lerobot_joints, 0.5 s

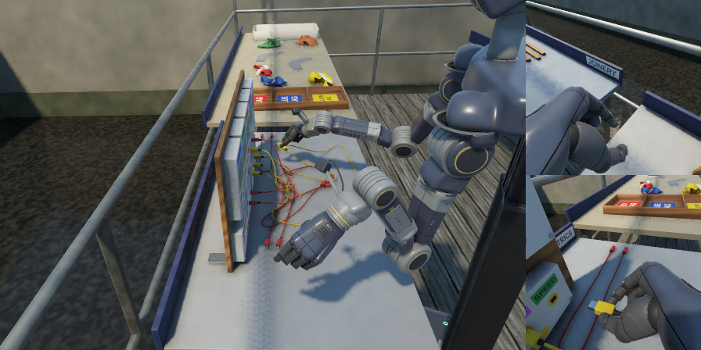R joints 28 36 -44 72 -13 -58 100, 687 -269 103, 60 25 -76, 42 -91 4, 4, tips 19 34 124, 16 60 126, 7 46 62, -10 43 56, -22 42 51. L joints 26 15 24 131 3 -92 41, 378 460 242, 61 -8 -79, -17 -98 -3, 15, tips 15 -26 124, 15 -68 126, 6 -44 74, -10 -40 66, -21 -39 59. Torso joints 614. Base. Camera 147 1010 809, 38 -76 -53, -90 -43 -3
{"right_j1.pos": 27.9, "right_j2.pos": 36.2, "right_j3.pos": -43.6, "right_j4.pos": 71.8, "right_j5.pos": -12.8, "right_j6.pos": -57.7, "right_j7.pos": 100.4, "right_grip.pos": 5, "right_thumb_x.pos": 18.6, "right_thumb_y.pos": 33.7, "right_thumb_z.pos": 124.1, "right_index_x.pos": 15.6, "right_index_y.pos": 60.5, "right_index_z.pos": 125.7, "right_middle_x.pos": 6.6, "right_middle_y.pos": 45.7, "right_middle_z.pos": 61.9, "right_ring_x.pos": -10.0, "right_ring_y.pos": 42.9, "right_ring_z.pos": 56.0, "right_little_x.pos": -21.7, "right_little_y.pos": 41.6, "right_little_z.pos": 51.1, "left_j1.pos": 26.1, "left_j2.pos": 14.9, "left_j3.pos": 24.3, "left_j4.pos": 130.7, "left_j5.pos": 2.5, "left_j6.pos": -92.5, "left_j7.pos": 41.2, "left_grip.pos": 15, "left_thumb_x.pos": 14.7, "left_thumb_y.pos": -26.2, "left_thumb_z.pos": 124.3, "left_index_x.pos": 15.1, "left_index_y.pos": -68.0, "left_index_z.pos": 125.7, "left_middle_x.pos": 6.2, "left_middle_y.pos": -43.6, "left_middle_z.pos": 74.0, "left_ring_x.pos": -9.8, "left_ring_y.pos": -40.3, "left_ring_z.pos": 66.0, "left_little_x.pos": -20.9, "left_little_y.pos": -39.2, "left_little_z.pos": 59.4, "t1.pos": 613.6, "forward.pos": 0.0, "left.pos": 0.0, "turn_left.pos": 0.0}

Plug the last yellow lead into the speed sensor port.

{"right_j1.pos": 18.0, "right_j2.pos": 44.7, "right_j3.pos": -43.0, "right_j4.pos": 54.4, "right_j5.pos": -15.4, "right_j6.pos": -54.4, "right_j7.pos": 112.1, "right_grip.pos": 0, "right_thumb_x.pos": 18.5, "right_thumb_y.pos": 51.4, "right_thumb_z.pos": 118.3, "right_index_x.pos": 18.7, "right_index_y.pos": 42.2, "right_index_z.pos": 118.6, "right_middle_x.pos": 6.6, "right_middle_y.pos": 44.7, "right_middle_z.pos": 62.9, "right_ring_x.pos": -10.1, "right_ring_y.pos": 42.6, "right_ring_z.pos": 55.9, "right_little_x.pos": -21.1, "right_little_y.pos": 41.0, "right_little_z.pos": 51.6, "left_j1.pos": 26.2, "left_j2.pos": 14.9, "left_j3.pos": 24.4, "left_j4.pos": 130.8, "left_j5.pos": 2.7, "left_j6.pos": -92.5, "left_j7.pos": 41.1, "left_grip.pos": 15, "left_thumb_x.pos": 14.8, "left_thumb_y.pos": -26.3, "left_thumb_z.pos": 124.3, "left_index_x.pos": 14.9, "left_index_y.pos": -67.6, "left_index_z.pos": 125.6, "left_middle_x.pos": 5.8, "left_middle_y.pos": -43.2, "left_middle_z.pos": 73.6, "left_ring_x.pos": -9.9, "left_ring_y.pos": -40.3, "left_ring_z.pos": 65.4, "left_little_x.pos": -21.4, "left_little_y.pos": -39.3, "left_little_z.pos": 58.9, "t1.pos": 613.7, "forward.pos": 0.0, "left.pos": 0.0, "turn_left.pos": 0.0}
